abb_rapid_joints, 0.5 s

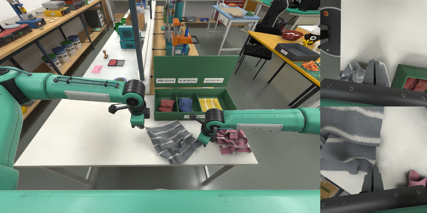R joints 77 53 -107 125 -112 72 22, 416 -217 17, -1 2 -100, 81 -58 -2, 1. L joints 89 33 -98 123 84 -83 0, 443 86 143, 2 0 -100, 100 0 2, 2. Torso joints 694. Base. Head 0 49. Camera 134 -1 633, 66 0 -75, 0 -100 0
T_ROB_R: MoveAbsJ [77.1,53.1,-106.8,125.5,-112.0,72.4,22.5], vmax, fine, tool0;
T_ROB_R: g_MoveTo 1.4;
T_ROB_L: MoveAbsJ [89.3,33.5,-97.9,123.0,83.9,-83.2,0.2], vmax, fine, tool0;
T_ROB_L: g_MoveTo 1.7;
Set_torso [694.4];
Set_base [0.0,0.0,0.0];
Set_head [-0.1,48.6];

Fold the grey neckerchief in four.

T_ROB_R: MoveAbsJ [79.4,52.7,-105.2,128.3,-110.3,76.1,25.3], vmax, fine, tool0;
T_ROB_R: g_MoveTo 2.6;
T_ROB_L: MoveAbsJ [86.9,37.5,-99.9,124.6,80.7,-81.6,-1.9], vmax, fine, tool0;
T_ROB_L: g_MoveTo 0.0;
